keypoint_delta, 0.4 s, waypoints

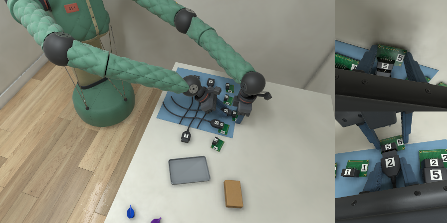R 256 791 589, 77 62 -15, -20 0 -98, 35. L 322 801 568, 1 100 0, -21 0 -98, 54. Camera 1615, 0 80 59, 100 0 0

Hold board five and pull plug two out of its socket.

R498489503497500487502500511 L499501501505500509500501487
